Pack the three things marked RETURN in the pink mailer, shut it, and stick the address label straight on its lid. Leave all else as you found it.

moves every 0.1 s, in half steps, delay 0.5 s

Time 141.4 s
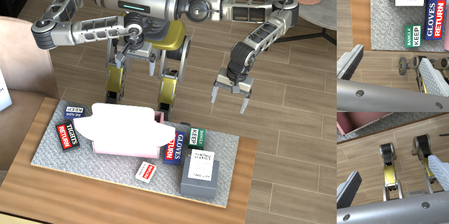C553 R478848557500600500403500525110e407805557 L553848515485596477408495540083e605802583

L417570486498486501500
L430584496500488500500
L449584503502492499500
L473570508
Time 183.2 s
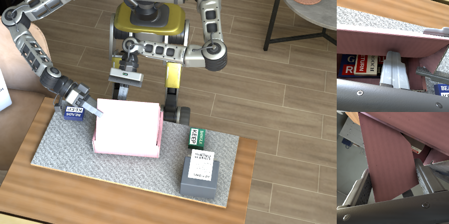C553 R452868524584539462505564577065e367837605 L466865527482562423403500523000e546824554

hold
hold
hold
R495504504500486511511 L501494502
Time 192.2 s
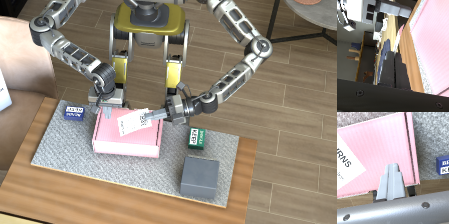C553 R456869521500600501400500508000e402813568 L485863516401514494513599503000e585844577

hold
R515512500 L502512499498498496500
R532524499 L504524500497498493500
R541530499 L509528500497498484500
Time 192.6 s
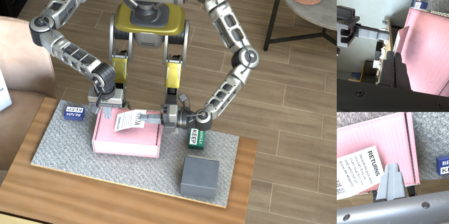C553 R456869521500600501400500508000e402813568 L484869519401510508510599500000e577850574

R542532501 L511526500499498472500
R535536500 L509522500498500470500e516460486
R526534499 L508518499498500475500e510464487
R513528501 L504510498500500485500
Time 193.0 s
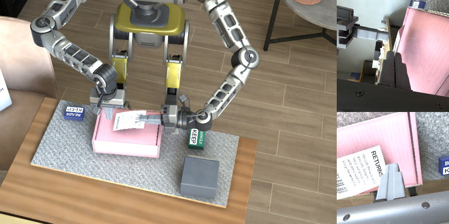C553 R460872521500600501400500508000e404815567 L485872520401514507514599499000e578850574

R504520500
R500512500
L500500500500500500500
L500502500
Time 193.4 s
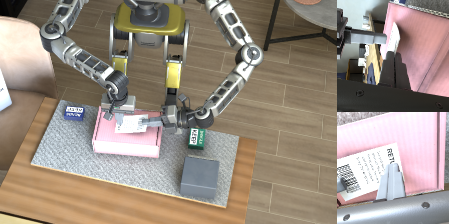C553 R467879521500600501400499508000e411819565 L486876519406532506532595497000e580843572

hold
hold
hold
R500512500 L500500500500500500513
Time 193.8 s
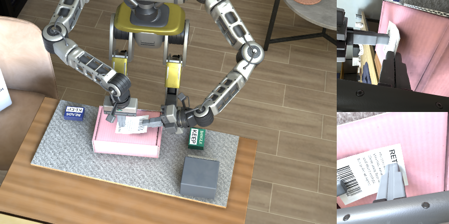C553 R468881521500600500400500508000e411820565 L487877519406534506534594497000e580842572

R500514500
hold
hold
hold
hold
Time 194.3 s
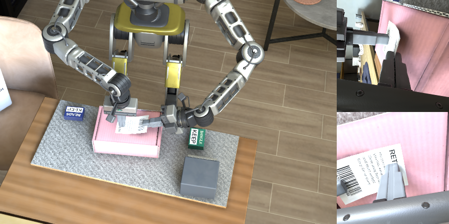C553 R468881521500600500400500508000e411820565 L487877519406534506534594497000e581842572

hold
hold
hold
hold
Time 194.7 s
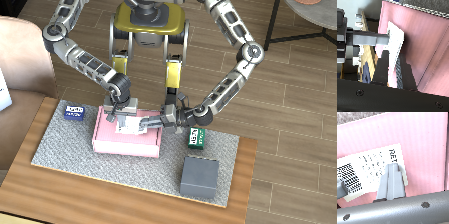C553 R468881521500600500400500508000e411820565 L486877520406535506534594497013e581842572

L498502496
hold
hold
hold
